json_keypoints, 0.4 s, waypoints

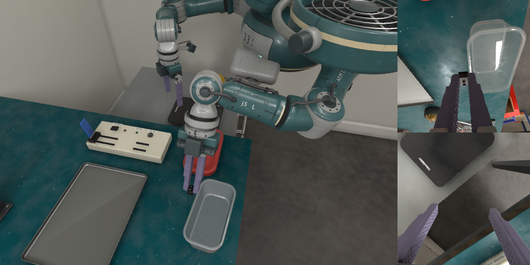R 348 -127 52, 0 0 -100, 0 100 0, 80. L 483 236 101, 33 26 -91, -63 78 -1, 12. Camera 610 494 600, -33 -58 -74, -86 52 -2
{"right": {"points": [347.9, -126.7, 172.0, 347.9, -176.5, 51.9, 347.8, -76.5, 52.0]}, "left": {"points": [442.9, 204.4, 209.5, 472.7, 248.4, 100.8, 493.0, 223.4, 100.9]}}

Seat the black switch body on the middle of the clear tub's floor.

{"right": {"points": [348.0, -127.2, 171.5, 348.0, -177.2, 51.5, 348.0, -77.2, 51.5]}, "left": {"points": [424.5, 258.6, 206.8, 453.3, 302.1, 97.7, 472.5, 279.2, 97.7]}}
